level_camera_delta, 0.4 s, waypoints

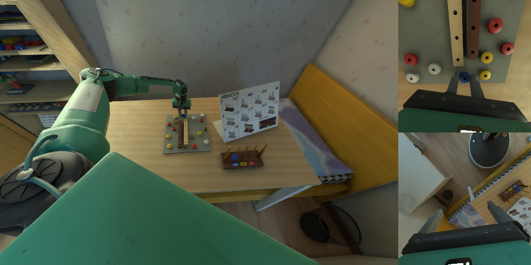R 517 195 21, 0 100 0, -89 0 45, 110. L -109 625 658, -1 100 0, -99 -1 13, 26. Base. Head 27 51. Camera 658, 0 78 63, 100 0 0

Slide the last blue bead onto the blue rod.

R500500500500500500500 L530440470499512500474 B500500500 E499500
